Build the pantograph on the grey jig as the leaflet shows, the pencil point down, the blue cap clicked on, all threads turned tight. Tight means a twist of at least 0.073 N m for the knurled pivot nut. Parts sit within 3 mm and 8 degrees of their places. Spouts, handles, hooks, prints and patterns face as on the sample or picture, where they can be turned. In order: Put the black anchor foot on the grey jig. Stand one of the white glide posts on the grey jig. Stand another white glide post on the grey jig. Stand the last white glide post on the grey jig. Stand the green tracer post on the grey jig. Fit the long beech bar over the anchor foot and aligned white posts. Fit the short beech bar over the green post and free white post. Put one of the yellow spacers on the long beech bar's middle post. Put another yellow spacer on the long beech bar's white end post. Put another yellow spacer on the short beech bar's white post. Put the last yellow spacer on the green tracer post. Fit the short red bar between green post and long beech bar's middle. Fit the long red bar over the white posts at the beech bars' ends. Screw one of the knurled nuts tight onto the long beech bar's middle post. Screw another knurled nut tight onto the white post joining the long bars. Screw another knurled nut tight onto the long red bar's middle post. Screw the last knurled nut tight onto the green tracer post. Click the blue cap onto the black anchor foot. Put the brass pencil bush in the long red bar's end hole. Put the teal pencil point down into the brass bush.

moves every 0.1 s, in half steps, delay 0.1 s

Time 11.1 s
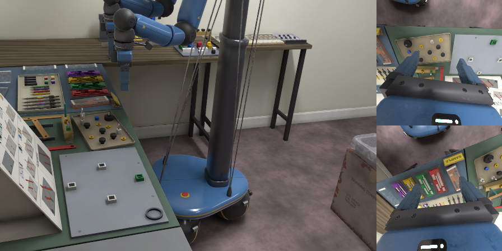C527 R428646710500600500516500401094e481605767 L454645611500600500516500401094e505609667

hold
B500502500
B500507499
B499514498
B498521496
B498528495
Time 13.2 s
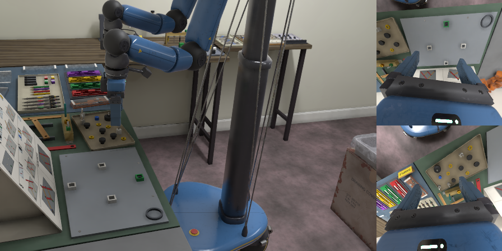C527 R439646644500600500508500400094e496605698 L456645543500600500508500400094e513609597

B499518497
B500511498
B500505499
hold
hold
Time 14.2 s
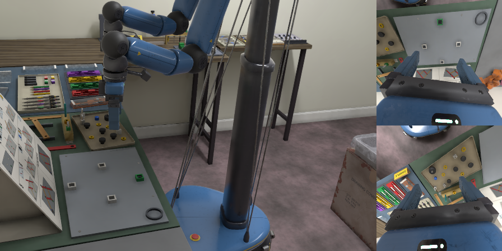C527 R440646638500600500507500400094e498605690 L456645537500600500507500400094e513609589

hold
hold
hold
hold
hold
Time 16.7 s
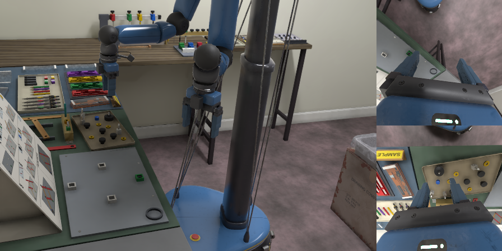C527 R434670648500600500548500412051e499607695 L522650539500600500583500445094e537615614

L570500497500468500500
L563502498499470498500
L544502499500478497500
L528500501500486497500
L518500501499490498500
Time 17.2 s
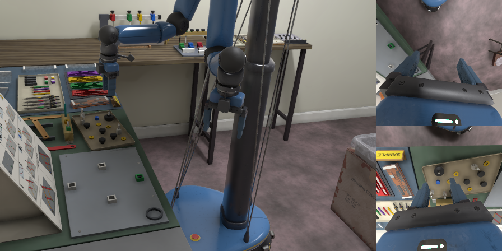C527 R434670648500600500548500412051e499607695 L539650539500600500595500469094e536614616

L513500500500494500500
hold
hold
hold
R500504500 L500504500
R500516500e500516500 L500516500e500516500
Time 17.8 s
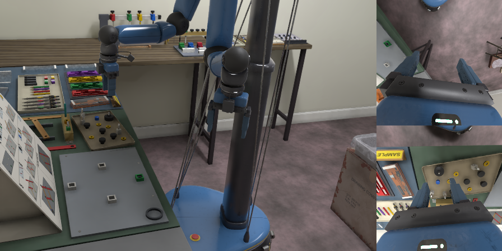C527 R434670648500600500548500412051e499607695 L541651539500600500596500472094e535614616

R500532500e500534500 L500532500e500534500
R501544502e500542500 L500546500e500542503
R500548500e500540500 L500550500e500540503
R500544500e500540500 L500544500e500540503
R500540500e500540500 L500538500e500540500
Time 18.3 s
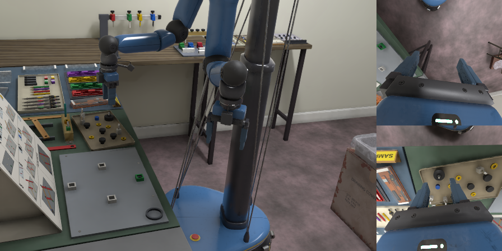C527 R434681648500600500548500412051e499615695 L541662539500600500596500472094e535623616

R500538500e500540500 L500536500e500540500
R500530500e500540500 L500530500e500540497
R500516500e500530500 L500516500e500530497
hold
hold
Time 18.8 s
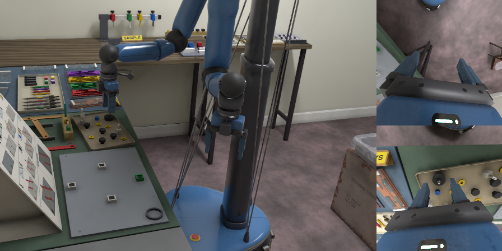C527 R434689648500600500548500412051e499626695 L541669539500600500596500472094e535633616

hold
hold
R500508500
R500518500
R501526502
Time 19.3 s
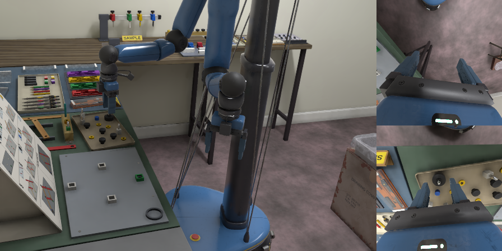C527 R434690648500600500548500412051e499626695 L541669539500600500596500472094e536633615

R501530502
R500526500
R500520500
R500510500
hold
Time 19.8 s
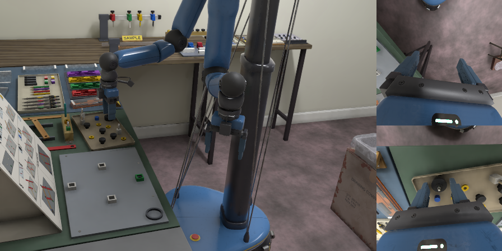C527 R434697648500600500548500412051e498625695 L541669539500600500596500472094e535633615

R500500500
hold
R500500500499500498483
hold
hold
hold
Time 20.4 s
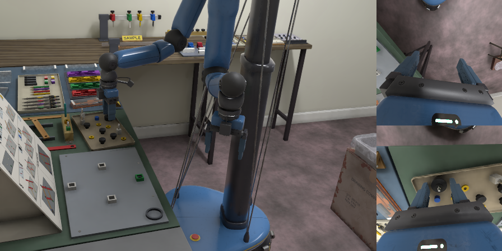C527 R434697648501600499548499412051e498625695 L541669539500600500596500472094e535633615

hold
hold
R501498502501500502494
R501492502
R500482500
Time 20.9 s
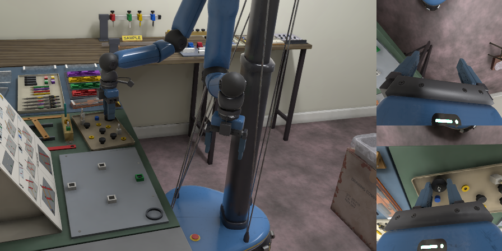C527 R434697649500600500548500412037e498625695 L541669539500600500596500472094e535633615

R500468500
R500454500
R500448500
R500450500
R500464500
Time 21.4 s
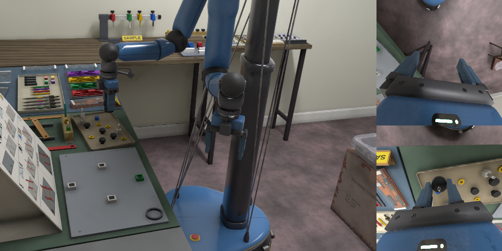C527 R434686649500600500548500412037e499626696 L541669539500600500596500472094e535633615

R500478500
hold
hold
hold
hold
B500502502
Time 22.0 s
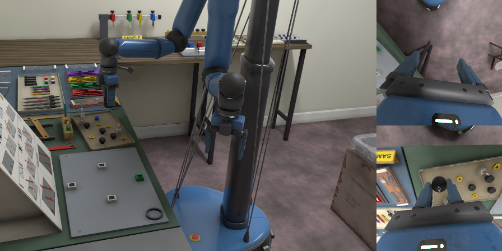C527 R434682649500600500548500412037e499626696 L541669539500600500596500472094e535633615

B502509507
R502498499 B504519514
B507529522
B508538529
B509546534
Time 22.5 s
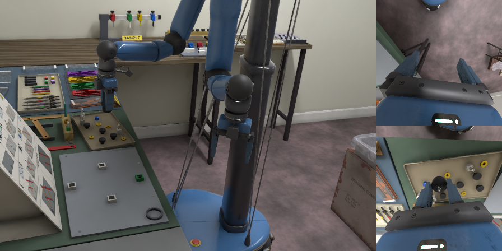C527 R434682634500600499552500415037e497626686 L546669530500600499597500477094e536633607

B510552538
B511555542
L503500501 B511558544
B511559545
B511558545
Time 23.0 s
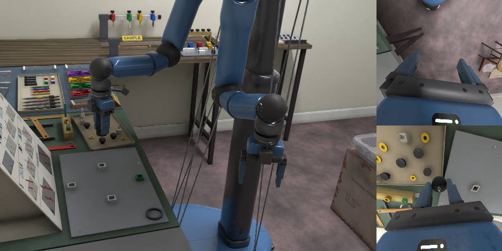C527 R438682583500600500565500424037e491626647 L565669499500600500600500493094e543633576

B511556544
B510553540
B509547536
B508540531
R500496506498500499500 B507531524
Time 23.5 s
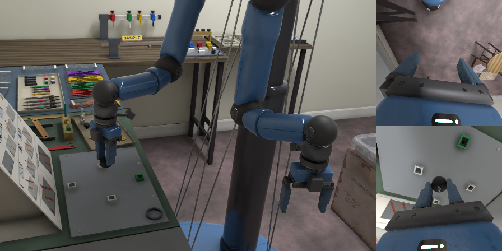C527 R450682536500600500576500435037e493626607 L589670472500600500600500509094e555633544

B505523517
B503513511
hold
R499498504
hold
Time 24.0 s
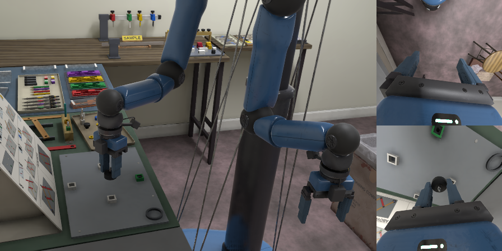C527 R455682522500600500579500439037e495626592 L597670465500600500599500514094e561633534

hold
hold
hold
hold
hold
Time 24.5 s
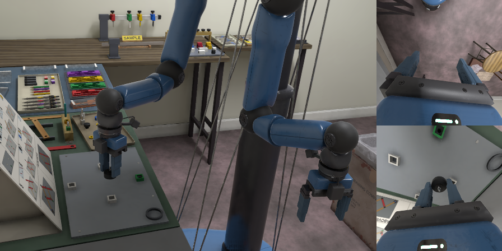C527 R455682523501600500579499439037e495626593 L597669466500600500599500514094e561633534

hold
hold
E490500
E467500
E435500
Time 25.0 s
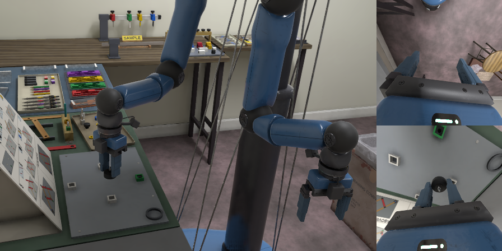C527 R455682523501600499579499439037e495626592 L596669466500600500599500514094e561633534

E402500
E377500
E361500
E358500
E367500
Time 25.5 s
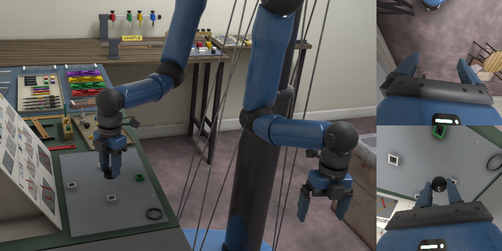C527 R455682523501600499579499439037e495626592 L596669466500600500599500514094e561633534

E387500
E417500
E452500
hold
hold
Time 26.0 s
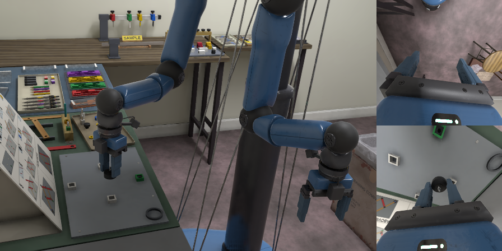C527 R455682523501600499579499439037e495626592 L596669466500600500599500514094e561633534

hold
hold
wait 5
R507500495
R517502487502500498500
R534504474505500497500
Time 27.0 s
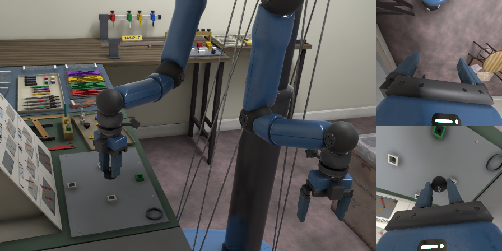C527 R455682523501600499579499439037e495626592 L596669466500600500599500514094e561633534

R549506461
R562508450503500496500
R571510443505500495500
R576510440507500495500
R575512442505500495500
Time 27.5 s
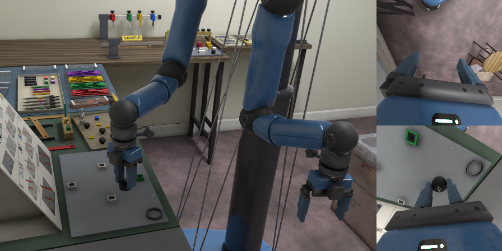C527 R470685511504600504579499439037e497622583 L596669466500600500599500514094e561633534

R569512445505500497500
R561512452503500496500
R544512464503500496500
R527512479
R512508490
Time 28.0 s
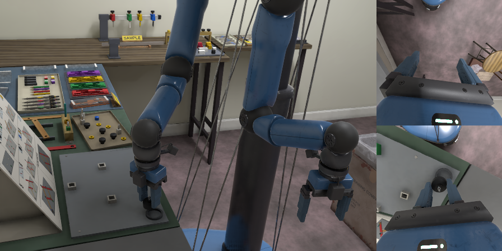C527 R487689497507599509579500439037e500613568 L597669466500600500599500514094e561633534

R504506499
hold
hold
R500498500
hold
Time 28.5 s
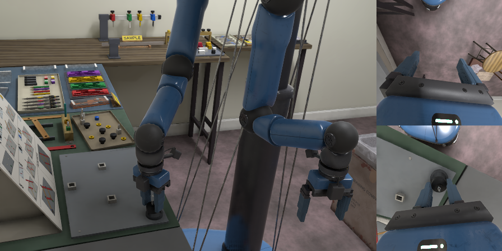C527 R489690496507599509579500439037e501612566 L596669466500600500599500514094e561633534

hold
R500500502
R503504505
R505506507
R505506505
R505506505
R505506505
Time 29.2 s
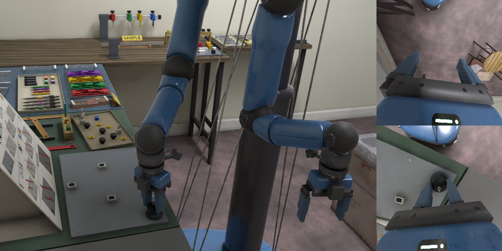C527 R490692497507599509579500439037e501613567 L596669466500600500599500514094e561633534

R502508502
R498506498
R497502495
R497502495498500502500
R498504500495500505500
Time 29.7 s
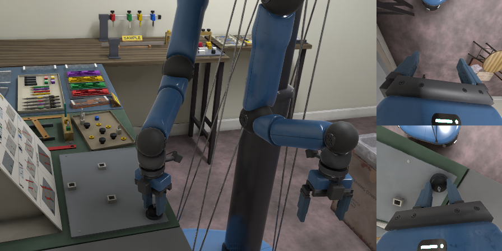C527 R490694497507599509579500439037e501612567 L596669466500600500599500514094e561633534

R502506502490500508500
R502506502488500508500
R501506504490500508500
R502504502
R502502500498500502500
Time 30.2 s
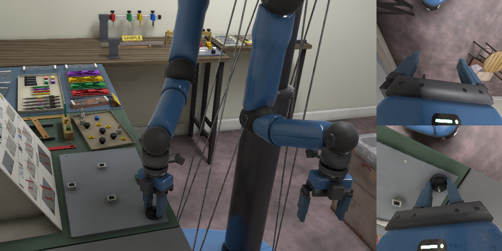C527 R490696498501600501579500439037e504617573 L597669466500600500599500514094e561633534

hold
hold
R500502500500500500510
R500502502500500500509
hold
hold
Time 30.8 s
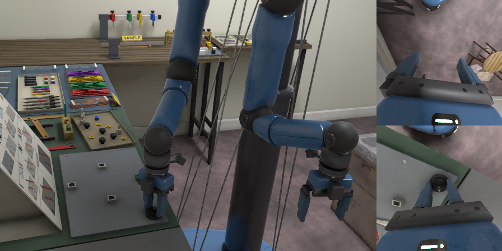C527 R490696498500600500579500439037e504618574 L597669466500600500599500514094e561633534

hold
hold
R500498498
R500488500
R500476502
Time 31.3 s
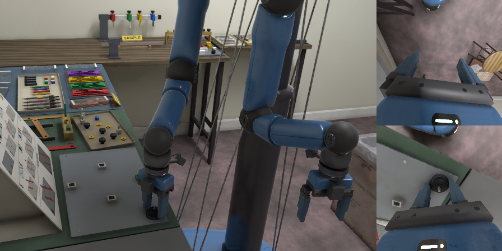C527 R490696498500600500579500439046e504618574 L596669466500600500599500514094e561633534

R494466519
R487458542500502500500
R477470569500506500500
R467488591502508500500
R464498603502508500500
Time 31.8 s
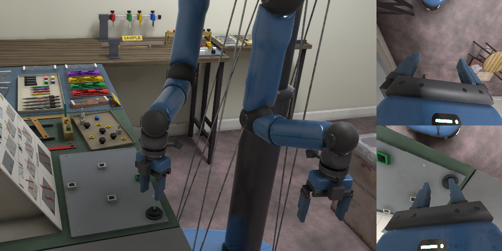C527 R486687509500600500577500437046e504624585 L597669466500600500599500514094e561633534

R464498603500506500500
R465498601500506500500
R465498601502508500500
R465498601502508500500
R464498603502508500500
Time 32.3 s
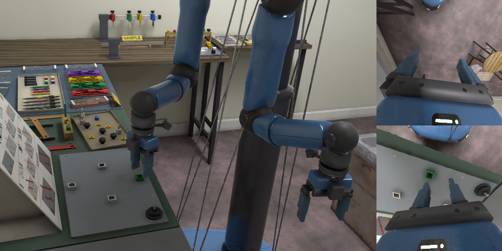C527 R476686537500600500573500431046e507632609 L597669466500600500599500514094e561633534

R466498603502506500500
R466498601500506500500
R465498601500508500500
R465498601502508500500
R465498599502506500500
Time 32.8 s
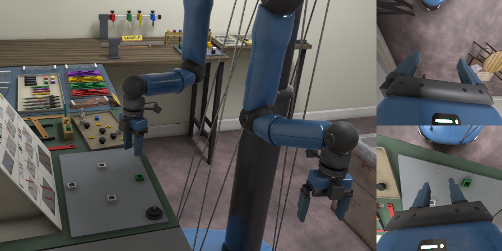C527 R467686565501600499568499427046e515633627 L596669466500600500599500514094e561633534

R465498601502506502500
R463498600502508502500
R463498600502508500500
R465498601502506500500
R465498601502506500500
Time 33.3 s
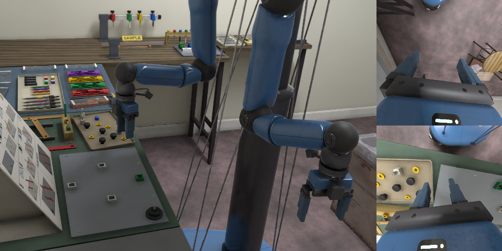C527 R457685593500600499563499422046e526632632 L597669466500600500599500514094e561633534

R465498597502508500500
R467500589502506500500
R473504570502504502500
R481508549502504502500
R490508527502502500500
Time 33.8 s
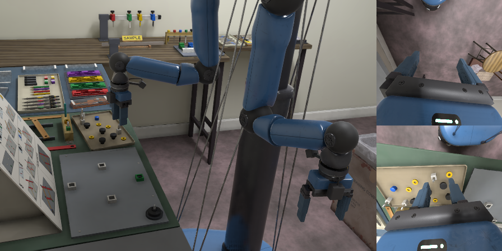C527 R449685616500600499559499419046e528632626 L596669466500600500599500514094e561633534

R496506509
R498504502
hold
hold
R500510502500502500482
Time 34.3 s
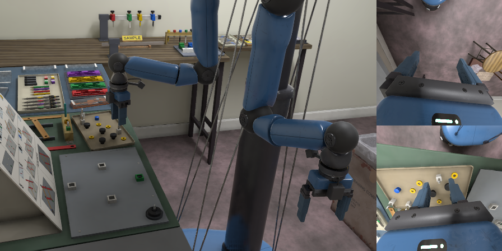C527 R448686618500600500558500419046e527632625 L597669466500600500599500514094e561633534

R500522502
R500532500500502500500
R500536500
R500532500
R500526500
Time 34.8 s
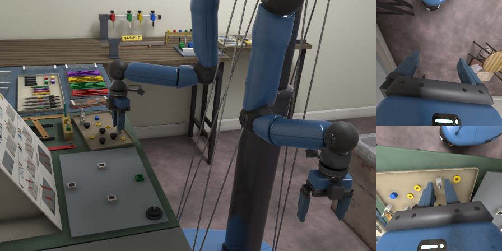C527 R448694618500600500557500418028e527632625 L596669466500600500599500514094e561633534

R500514500
hold
hold
R500500500500500500483
hold
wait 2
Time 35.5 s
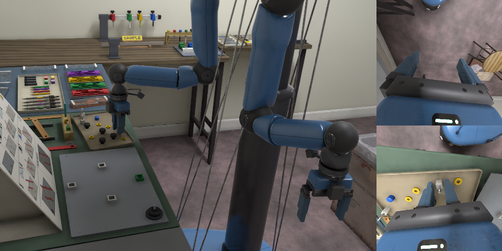C527 R448697618500600500557500418021e527632625 L597669466500600500599500514094e561633534

R500500500500500500494
hold
R500498500
R500488500
R501476494
R504466470498502500500
R506462444498504500500
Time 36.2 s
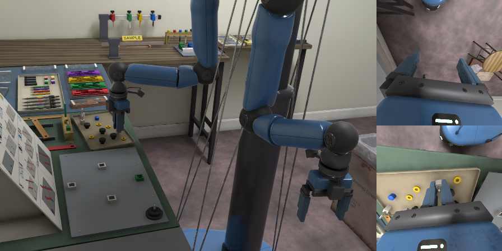C527 R448694618500600500557500418015e527632625 L596669466500600500599500514094e561633534

R507472420496506501500
R509486400494508501500
R510494392494508501500
R508498391494508501500
R508498391492508500500
